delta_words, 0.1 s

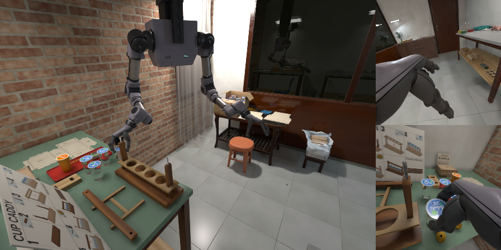R -377 483 785, 4 91 -42, -95 -10 -30, 49, tips 15 13 124, 23 78 125, 5 77 125, -11 40 61, -27 38 56. L 418 505 961, 0 87 -49, -89 23 40, 96, tips 15 12 123, 26 -105 124, 5 -106 125, -16 -106 122, -40 -102 103. Base. Camera 1380, -1 40 91, 100 3 0

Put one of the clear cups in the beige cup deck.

R up 44 near 1 tipaway 0 close 15t501512499i499493499m500495499r500500498l500500499 L right 0 B500500500
